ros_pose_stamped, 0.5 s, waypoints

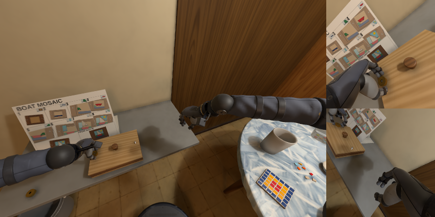R 483 -124 175, 0 0 -100, 70 71 0, 21, tips 15 29 124, 24 64 125, 6 64 125, -10 40 66, -22 39 60. L 390 352 69, 0 -1 -100, -93 -37 1, 34, tips 15 -22 124, 23 -72 126, 6 -72 126, -10 -40 66, -21 -39 60. Base. Camera 133 0 616, 73 0 -68, -1 -100 0
right_pose: {position: {x: 0.4829, y: -0.1238, z: 0.1749}, orientation: {x: 0.379, y: 0.926, z: 0.000, w: 0.002}}
right_gripper: {position: 0.0206}
right_thumb: {thumb_x: 0.0153, thumb_y: 0.0289, thumb_z: 0.1242}
right_index: {index_x: 0.0238, index_y: 0.0645, index_z: 0.1251}
right_middle: {middle_x: 0.0064, middle_y: 0.0645, middle_z: 0.1250}
right_ring: {ring_x: -0.0098, ring_y: 0.0402, ring_z: 0.0660}
right_little: {little_x: -0.0215, little_y: 0.0393, little_z: 0.0597}
left_pose: {position: {x: 0.3899, y: 0.3525, z: 0.0687}, orientation: {x: 0.827, y: -0.562, z: 0.001, w: 0.005}}
left_gripper: {position: 0.0344}
left_thumb: {thumb_x: 0.0149, thumb_y: -0.0222, thumb_z: 0.1245}
left_index: {index_x: 0.0234, index_y: -0.0716, index_z: 0.1256}
left_middle: {middle_x: 0.0062, middle_y: -0.0717, middle_z: 0.1257}
left_ring: {ring_x: -0.0099, ring_y: -0.0402, ring_z: 0.0661}
left_little: {little_x: -0.0209, little_y: -0.0395, little_z: 0.0598}
base: {forward: 0.0000, left: 0.0000, turn_left: 0.000}

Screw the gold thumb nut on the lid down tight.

right_pose: {position: {x: 0.4831, y: -0.1238, z: 0.1742}, orientation: {x: 0.379, y: 0.925, z: 0.000, w: 0.001}}
right_gripper: {position: 0.0207}
right_thumb: {thumb_x: 0.0155, thumb_y: 0.0290, thumb_z: 0.1242}
right_index: {index_x: 0.0238, index_y: 0.0646, index_z: 0.1251}
right_middle: {middle_x: 0.0064, middle_y: 0.0651, middle_z: 0.1250}
right_little: {little_x: -0.0213, little_y: 0.0393, little_z: 0.0598}
left_pose: {position: {x: 0.3905, y: 0.3524, z: 0.0678}, orientation: {x: 0.944, y: -0.330, z: -0.001, w: -0.001}}
left_gripper: {position: 0.0343}
left_thumb: {thumb_x: 0.0147, thumb_y: -0.0223, thumb_z: 0.1244}
left_index: {index_x: 0.0234, index_y: -0.0715, index_z: 0.1256}
left_ring: {ring_x: -0.0099, ring_y: -0.0402, ring_z: 0.0659}
left_little: {little_x: -0.0215, little_y: -0.0395, little_z: 0.0590}
base: {forward: -0.0001, left: 0.0000, turn_left: 0.000}
